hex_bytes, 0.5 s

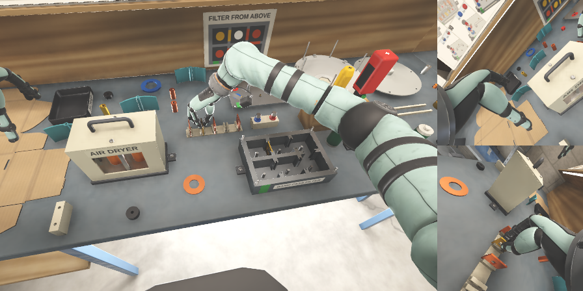R -36 457 414, -1 100 0, -98 -1 -18, 0, tips 13 33 105, 20 44 106, 5 45 105. L -327 273 262, 0 100 0, 17 0 -98, 81, tips 13 10 103, 18 -89 104, 3 -90 105. Base. Head -10 46. Camera 1349, 2 81 59, 100 -3 0

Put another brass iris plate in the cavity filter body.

8007F370D800800800FFF7FF80C7FD8017DE7F68037EA7F3800800800800800800000800800800800800800800800800800800800800800
